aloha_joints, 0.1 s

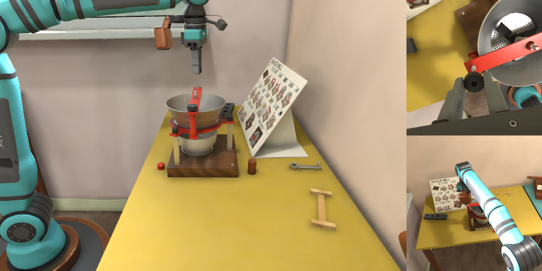R joints 39 2 84 0 94 -151, 533 -386 270, 0 0 -100, -93 -38 0, 27. Base. Camera -187 -900 455, 74 51 -43, 56 -83 -2
[0.684, 0.029, 1.471, 0.000, 1.635, -2.642, 0.25, 0.000, 0.000, 0.000]

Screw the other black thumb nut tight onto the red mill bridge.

[0.682, 0.025, 1.515, 0.000, 1.596, -2.639, 0.22, 0.000, 0.000, 0.000]
